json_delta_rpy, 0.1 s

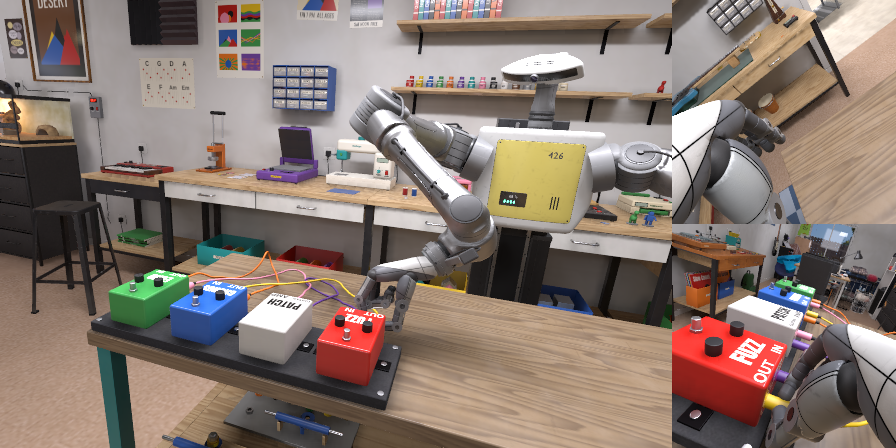R 698 -296 40, 38 -17 -91, 1 -98 19, 0, tips 18 40 123, 19 61 124, 7 48 67, -11 47 60. L 559 378 286, 0 0 -100, -100 0 0, 104, tips 9 10 133, 25 -112 135, 6 -113 135, -11 -113 131. Base. Camera 1285 -190 382, -92 -30 -26, -32 95 5

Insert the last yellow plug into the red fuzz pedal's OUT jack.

{"right": {"position": {"x": -0.9, "y": -0.2, "z": 0.1}, "thumb": {"thumb_x": -1.5, "thumb_y": -12.9, "thumb_z": 6.1}, "index": {"index_x": -2.5, "index_y": 10.6, "index_z": 7.1}}}
